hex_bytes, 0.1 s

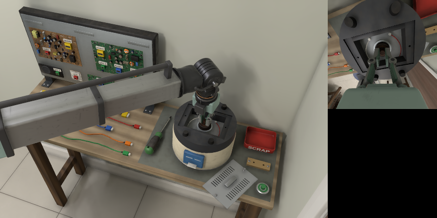R 138 837 725, 8 99 12, 83 0 -55, 13. Base. Camera 986, 0 73 68, 100 0 0

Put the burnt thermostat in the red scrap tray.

82080B758800800800FF1800800800
